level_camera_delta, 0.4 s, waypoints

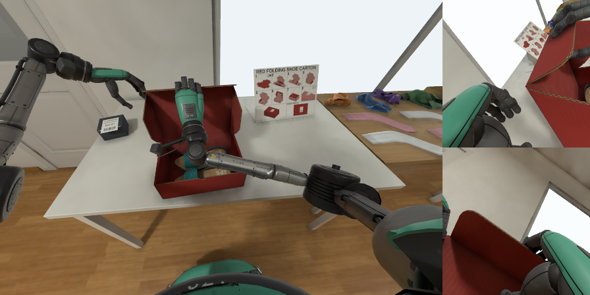R -121 243 462, -21 23 95, -5 -97 22, 46, tips 15 17 125, 21 77 126, 4 77 125, -13 78 122, -28 78 109. L -301 278 493, 30 95 6, -65 25 -72, 46, tips 15 -16 124, 21 -77 126, 4 -78 125, -13 -78 122, -28 -80 109. Base. Head -9 43. Camera 1353, 1 73 69, 100 -1 0

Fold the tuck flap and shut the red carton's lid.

R504521491467497493501t500500500i500500500m500499500l500496500 L500500500500500500501t500500500i501500500m500500500r500500500l500500500 B500500500 E505500
